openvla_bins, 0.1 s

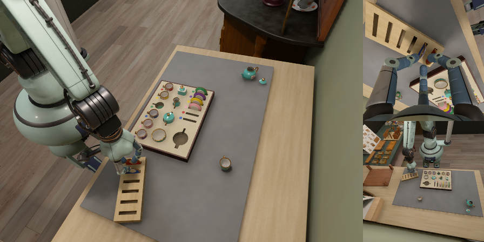R -165 127 661, 8 63 77, -1 -78 63, 21, tips 0 -19 147, 16 9 146, -16 9 146. Base. Camera 682, -8 -59 -80

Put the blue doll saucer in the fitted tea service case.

128 130 131 129 128 127 39 128 128 128 128 128 128 128 128 128 128 128 128
